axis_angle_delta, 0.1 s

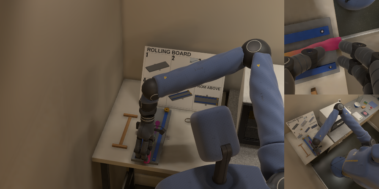R 593 152 47, -18 6 -98, -82 54 19, 22, tips 0 -23 177, 15 22 178, -15 21 179. Base. Camera -790 327 1527, 77 -9 -63, -12 -99 0

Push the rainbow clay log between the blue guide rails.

position: -0.9 0.4 -0.1; rotation: -0.04 -1.00 0.00 1.5; gripper: 2.2; thumb: 0.0 0.0 0.0; index: 0.0 0.0 0.0; middle: 0.0 0.0 0.0
base: 0.0 0.0 0.0
